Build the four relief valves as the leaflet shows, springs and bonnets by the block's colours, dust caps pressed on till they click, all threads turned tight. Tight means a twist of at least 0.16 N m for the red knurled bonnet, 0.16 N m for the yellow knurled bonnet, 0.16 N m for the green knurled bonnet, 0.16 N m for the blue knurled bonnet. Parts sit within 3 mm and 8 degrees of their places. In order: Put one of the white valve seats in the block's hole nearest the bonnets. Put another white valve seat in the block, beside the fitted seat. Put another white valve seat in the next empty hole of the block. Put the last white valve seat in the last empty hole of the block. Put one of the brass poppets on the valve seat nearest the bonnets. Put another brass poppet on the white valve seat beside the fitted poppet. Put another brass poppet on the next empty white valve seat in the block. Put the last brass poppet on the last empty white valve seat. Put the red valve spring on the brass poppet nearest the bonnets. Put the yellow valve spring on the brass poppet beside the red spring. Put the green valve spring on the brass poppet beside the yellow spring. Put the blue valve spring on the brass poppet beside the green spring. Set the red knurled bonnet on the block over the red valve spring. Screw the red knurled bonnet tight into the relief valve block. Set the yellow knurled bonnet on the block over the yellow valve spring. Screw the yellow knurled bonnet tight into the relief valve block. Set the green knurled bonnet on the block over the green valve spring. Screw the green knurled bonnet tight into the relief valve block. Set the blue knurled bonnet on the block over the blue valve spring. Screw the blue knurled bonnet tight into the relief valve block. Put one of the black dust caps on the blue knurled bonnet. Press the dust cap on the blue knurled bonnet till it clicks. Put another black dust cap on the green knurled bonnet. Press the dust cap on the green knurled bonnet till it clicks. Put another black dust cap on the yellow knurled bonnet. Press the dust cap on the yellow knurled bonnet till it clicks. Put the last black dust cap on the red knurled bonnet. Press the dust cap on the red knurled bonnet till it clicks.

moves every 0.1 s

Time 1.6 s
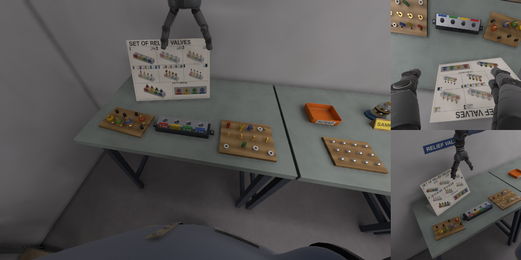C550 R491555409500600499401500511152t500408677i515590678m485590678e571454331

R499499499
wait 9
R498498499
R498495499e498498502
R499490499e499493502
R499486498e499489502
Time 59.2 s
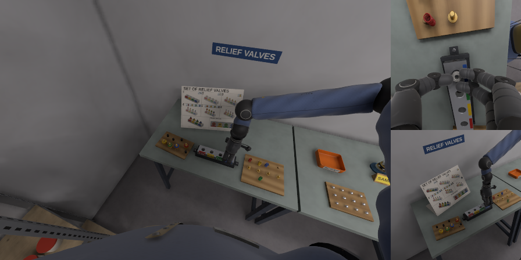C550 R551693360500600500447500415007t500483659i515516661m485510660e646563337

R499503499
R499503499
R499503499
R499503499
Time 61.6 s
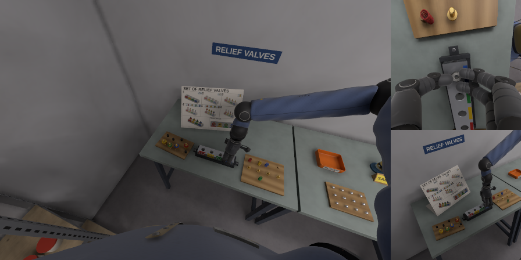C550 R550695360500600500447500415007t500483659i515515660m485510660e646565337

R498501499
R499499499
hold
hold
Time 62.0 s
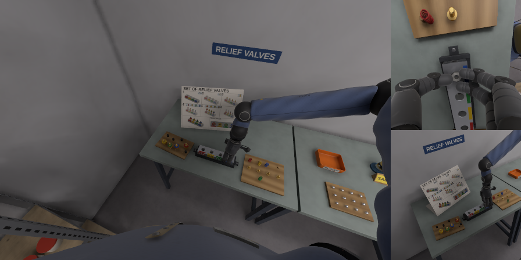C550 R550695360500600500447500415008t500483659i515515660m485510660e646565337

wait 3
R498499499t500501499i500498499
Rt500501500i500499500
Rt500499500i500501500m500501500
Rt500497500i500503500m500503500
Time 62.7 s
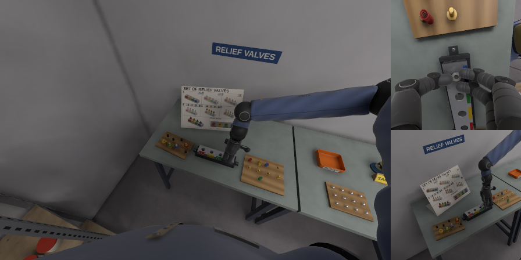C550 R550695360500600500447500415008t500482659i515515660m485511660e646565337

Rt500496500i500505500m500505500
Rt500494500i500507500m500509500
Rt500493500i500507500m500509500
Rt500494500i500504500
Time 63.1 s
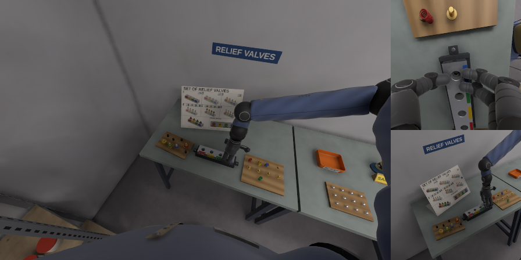C550 R550695360500600500447500415021t500476659i515522660m485518659e646565337

Rt500496500
Rt500499500m500502501
R499496499t500502500
R499491499t500503500i500501500
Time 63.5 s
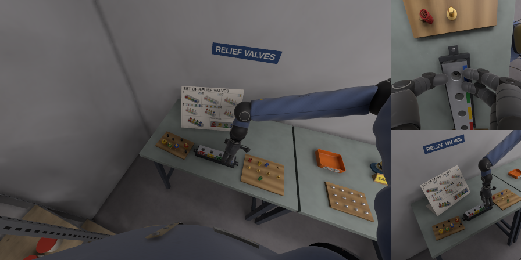C550 R550695360500600500447500415026t500473659i515523660m485522660e646565337

R499485500i500499500
R499479499i500499500
R499476499
R499478499
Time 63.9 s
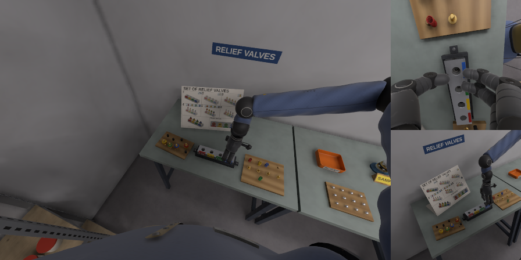C550 R550687360500600501447500415024t500476659i515522660m485522660e647561337

R499484499
R499491500
hold
hold
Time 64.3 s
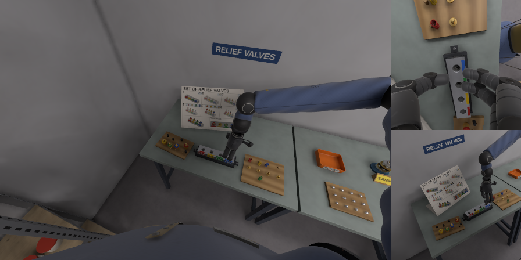C550 R550683360500600500447500415024t500476659i515522660m485522660e648558337

hold
Rt500499501i500502501m500502501
Rt500488511i500513511m500513510
Rt500467519i500537520m500537519
Rt500445518i500556517m500556517
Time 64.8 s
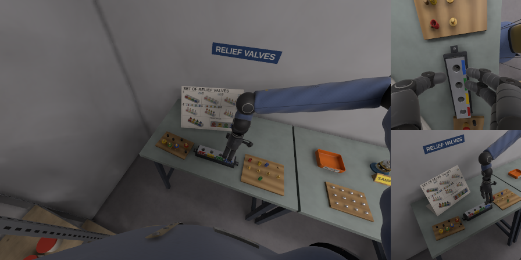C550 R550683360500600500447500415051t500463670i515537672m485537672e647558337

Rt500450508i500552507m500552507
hold
Rt500484496i500514497m500514497
hold
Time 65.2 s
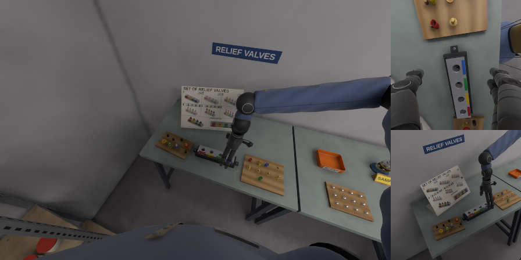C550 R550683360500600500447500415152t500413678i515588679m485588679e647558337

hold
hold
R505498496t500507500i500494500m500494500
R513498493t500512500i500488500m500488500
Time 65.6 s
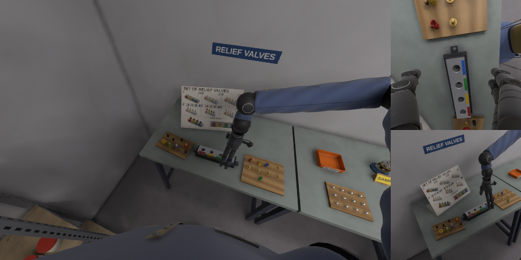C550 R551683360500600500447500415152t500410677i515588678m485588678e648558336

R525500488t500512500i500489500m500489500e523496479
R536502484t500509499i500490499m500489499
R546503480t500506500i500489500m500489500
R551505477499500500500t500506500i500489500m500489500
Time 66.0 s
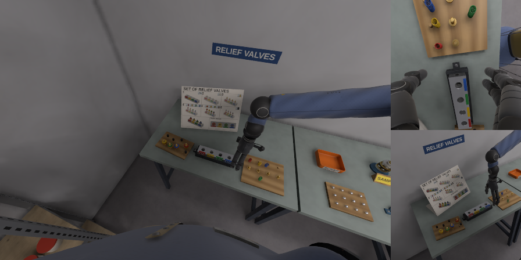C550 R566685354500600500447500415126t500424677i515573678m485572678e661557324

R553505477t500506500i500488500m500488500e540501449
R552505478t500507500i500489500m500489500e538497448
R552505478500500499500t500507500i500489500m500489500
R552505477t500508500i500488500m500488500
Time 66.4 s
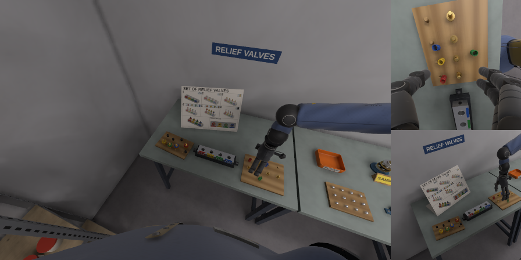C550 R589687345500600500447500415104t500432677i515559678m485559678e677557302

R549505478t500508500i500488500m500488500
R545504480t500509500i500488500m500488500e524498449
R538503484t500509500i500488500m500488500
R530502487t500509500i500488500m500488500
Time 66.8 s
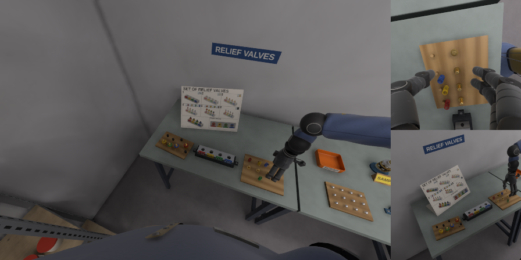C550 R608690337500600500447500415080t500442677i515545678m485544678e687557281

R520501490t500509500i500488500m500488500
R513500493t500511500i500488500m500488500
R508500496t500512500i500487500m500488500
R504499498t500512500i500487500m500488500
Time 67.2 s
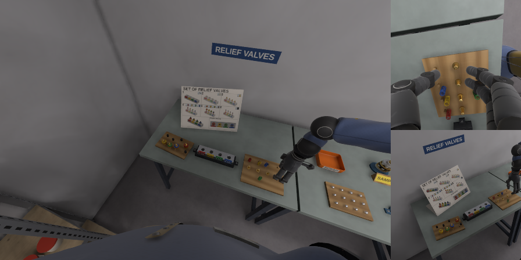C550 R615690334500600500447500415053t500455677i515530678m485530678e690557273

Rt500512500i500487500m500487500
Rt500513500i500494500m500494500
Rt500513500i500495500m500495500
Rt500513500
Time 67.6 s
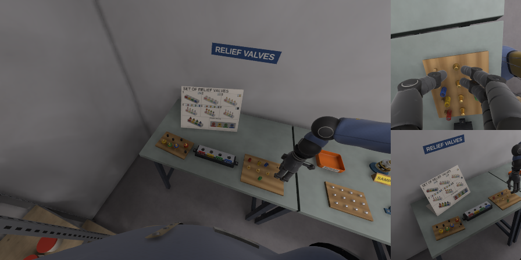C550 R616690334500600500447500415027t500471677i515520678m485520678e690557272

R499499499t500503499i500496499m500496499
Rt500511495i500490496m500490496
Rt500503499i500498499m500498499
Rt500510497i500495498m500495498
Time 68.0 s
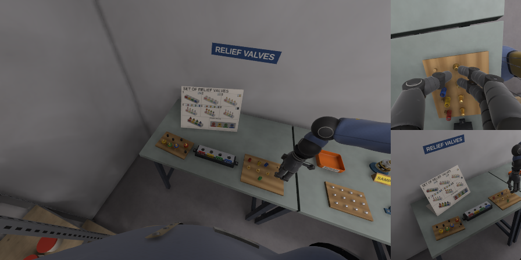C550 R616691334500600500447500415009t500481674i515513676m485513676e690557272

Rt500513496i500492497m500492497
Rt500498502i500504502m500504502
Rt500494504
Rt500492504
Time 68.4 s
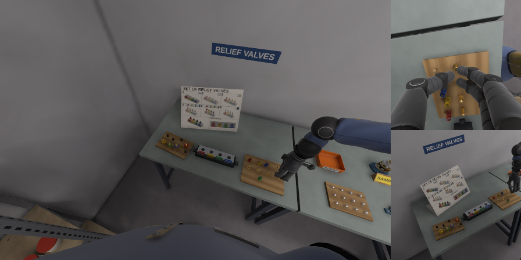C550 R616690334500600500447500415008t500483675i515514677m485514677e690557272

Ri500504501
hold
hold
R499503499
R498509499
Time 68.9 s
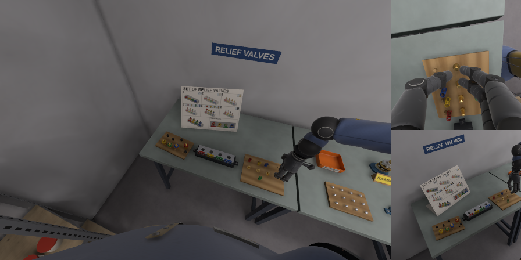C550 R616691334500600500447500415014t500481677i515518678m485517678e690557272

R498513499
R499513499
R499510499
R499505499
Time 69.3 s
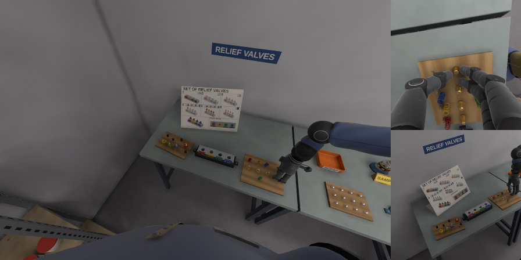C550 R616697334500600499447500415014t500481677i515518678m485517678e690560274

R499501499
hold
hold
Rt500504500i500495500m500496500
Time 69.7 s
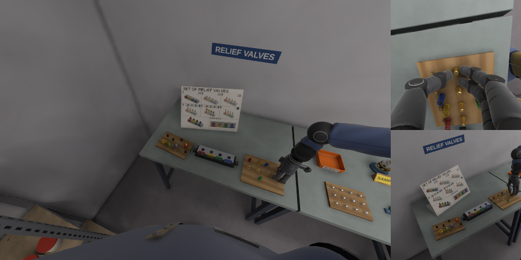C550 R616698334500600500447500415014t500481677i515518678m485517678e690560274

Rt500505500m500495500
Rt500505500i500494500m500495500
Rt500505500i500494500m500494500
Rt500502500i500494500m500495500
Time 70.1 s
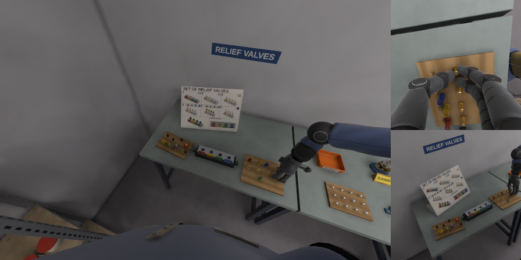C550 R616698334500600500447500415003t500486677i515512679m485511678e690560274

Ri500498499m500499499
Rt500503498i500497498m500499499
Rt500504498
R498498499t500505499i500496499m500498500
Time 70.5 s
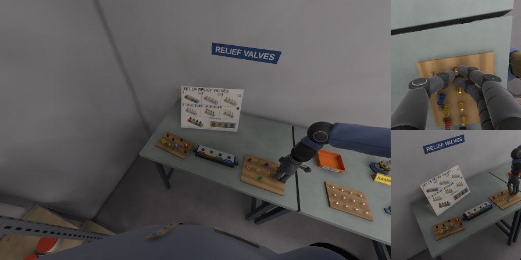C550 R616698334500600500447500415001t500487676i515512679m485509677e690560274

R498490499t500504499
R495481500e501492498
R482475506e497489512
R466473512
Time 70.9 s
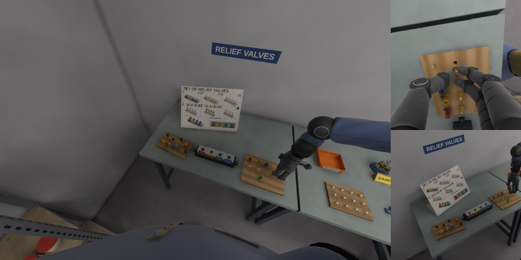C550 R611689336500600500447500415000t500488677i515513679m485508678e689556276

R452480518
R444489522
R439496523e470502562
R440497522e464502561
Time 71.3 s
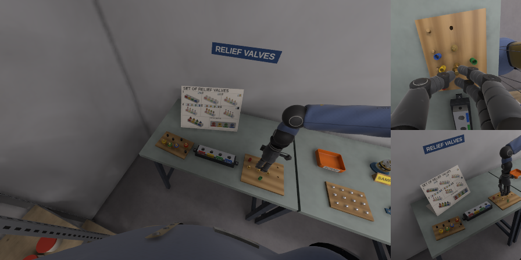C550 R588686344500600500447500415000t500488677i515513679m485507678e678556299

R440497521e462502558
R440497521
R440498522t500502499i500494497
R440497522
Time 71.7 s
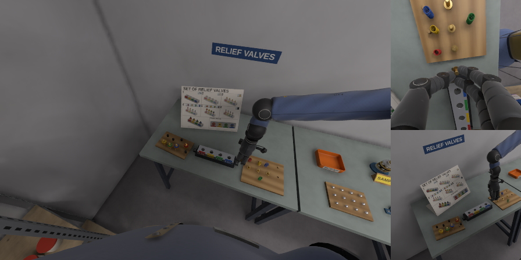C550 R563686354501600499447500415000t500487677i515512679m485507678e660558325

R440498522e454504545
R441497522e452502542
R440497522501499501500e451502538
R440497521
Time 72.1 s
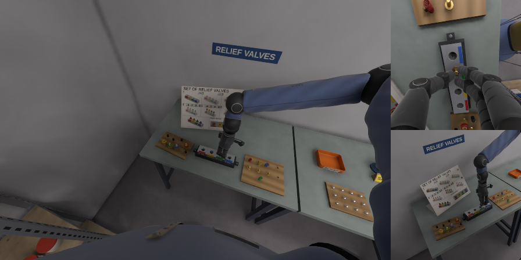C550 R538685363500600500448500415000t500487677i515512679m485507678e638559343

R442497521e448496533
R446498520e446487531
R453499517e454491524
R462500513e465500516
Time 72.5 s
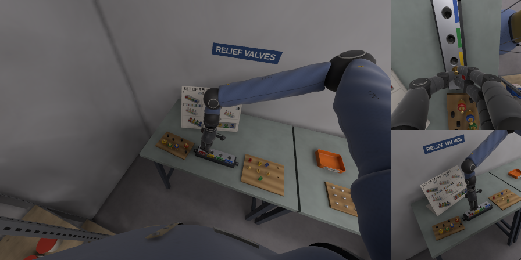C550 R517685371500600500448500415000t500487677i515512679m485507678e616556357

R473501509
R482501507
R490503503
R495502501
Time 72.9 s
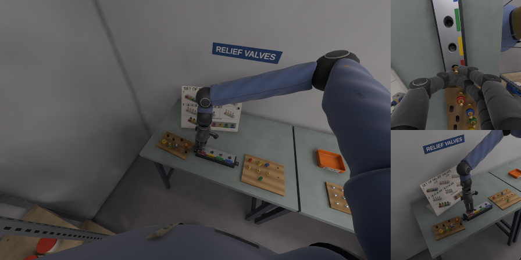C550 R510686374500600500448500415000t500487677i515512679m485507678e608557360

R497501499
hold
hold
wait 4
R499500500
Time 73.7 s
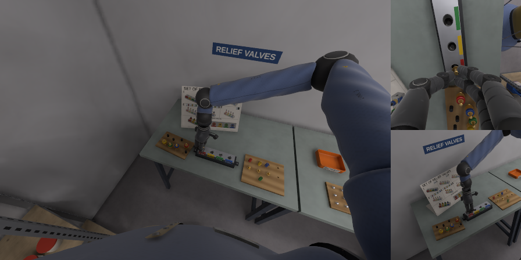C550 R510687374500600500448500415000t500487677i515512679m485507678e608558360

R500502501
R501503501
R501503500
R500504499
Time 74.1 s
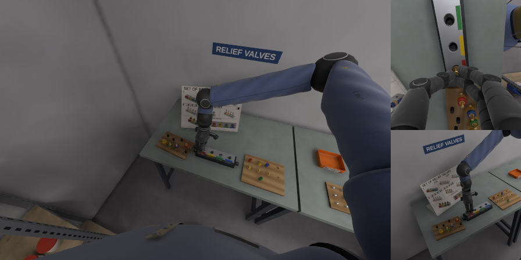C550 R510688375500600500448500415000t500487677i515512679m485507678e608559360

R499504499500500499500
R499503499
hold
hold
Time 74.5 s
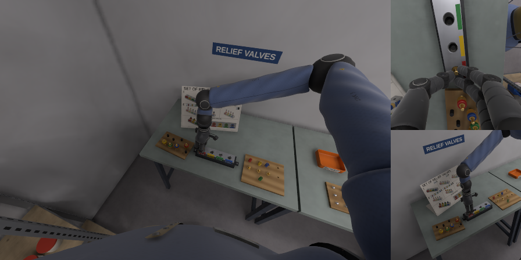C550 R510690375501600500448500415000t500487677i515512679m485507678e607560360

hold
R499499499t500502499i500497499
Rt500501500i500499500
Rt500499500i500501500m500501500
Rt500497500i500502500m500503500
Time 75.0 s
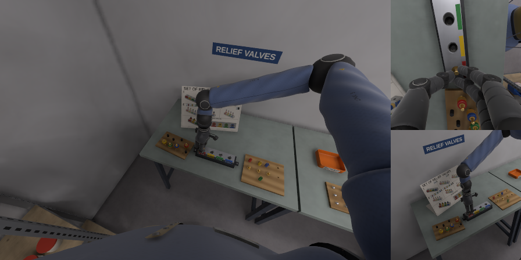C550 R510690375501600500448500415001t500486677i515513679m485508678e607560360

Rt500496500i500504500m500505500
Rt500494499i500505499m500508500
Rt500497500m500507501
Ri500502500
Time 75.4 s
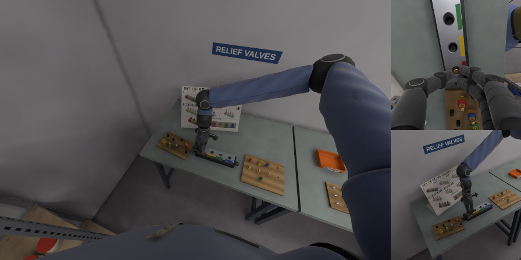C550 R510690375501600500448500415012t500481676i515517678m485515678e607560360

R500497499m500503500
R504492497
R513490493500501500500i500499500m500501500
R528492487
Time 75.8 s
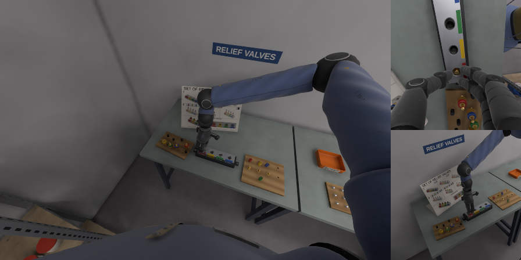C550 R513688373501600500447500415014t500481677i515518679m485517678e611558359

R542496482500502500500e542496481
R551499479500502500500e550497475
R554501477499503500500e553496471
R555501477499503500500
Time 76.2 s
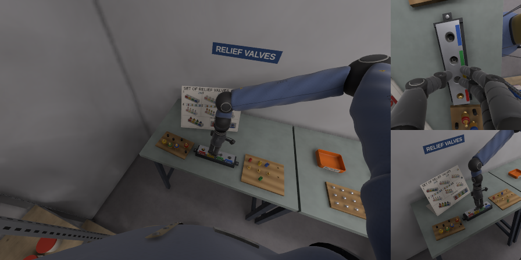C550 R534687365500600500445500417014t500481677i515518679m485518678e630556349

R554501477500503500500
R555501477500503499500
R555501477500503499500e549496459
R556501477500503499500e549495455
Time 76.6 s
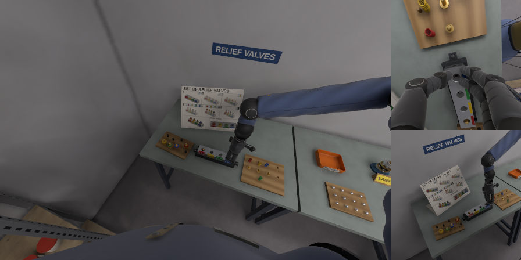C550 R558689356500600500441500419014t500481677i515518679m485518678e652556333

R556501477499503500500e549496450
R555502476499503500500
R554501477500503499500
R552501478500503499500
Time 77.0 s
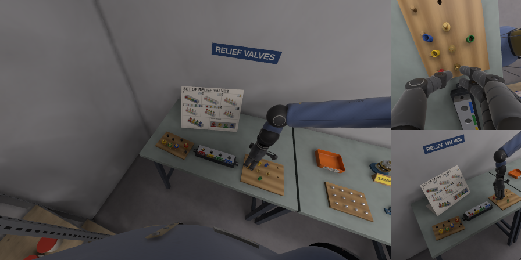C550 R582690347500600500437500422014t500481677i515518679m485518678e671555311

R547500480e532496450
R539500483500502499500
R529500488
R520500491
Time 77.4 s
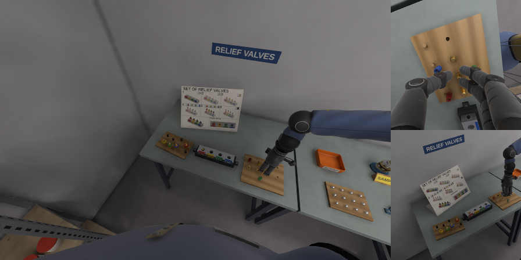C550 R599690340500600500435500424014t500481677i515518679m485518678e682554293

R513499494
R508499496
R504499498
hold
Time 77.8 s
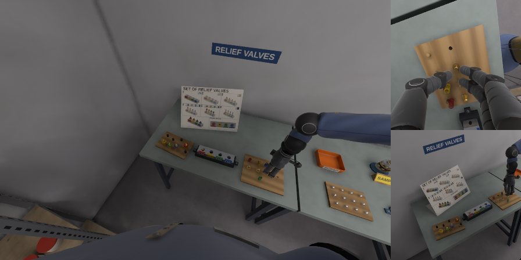C550 R604690338500600500435500424014t500481677i515518679m485518678e684554288

R499498499
hold
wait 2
R498504499
R498509500500501500500
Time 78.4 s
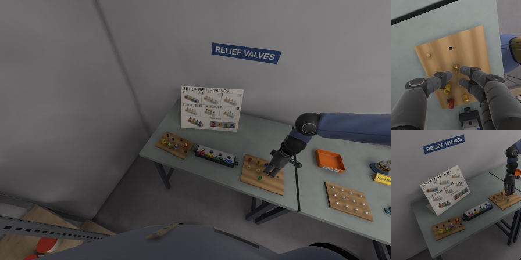C550 R604691338501600500435500424014t500481677i515518679m485518678e684554289

R498513500
R498514499
R498511498
R499506499
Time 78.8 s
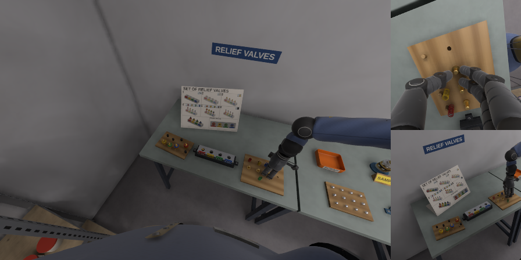C550 R603697338501600500435500424014t500481677i515518679m485518678e683557290

R499502499500500501500
hold
hold
Rt500505500i500495500m500496500
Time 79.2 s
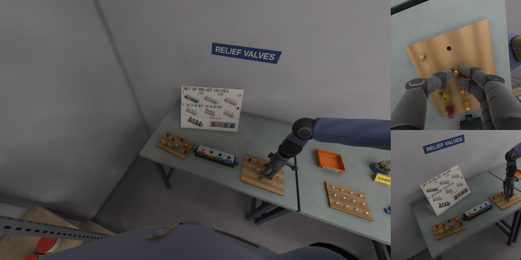C550 R603698338500600500435499424014t500481677i515518679m485518678e683558290

Ri500494500m500495500
Rt500506500i500494500m500495500
Rt500506500i500494500m500495500
Rt500501500i500499499m500495500
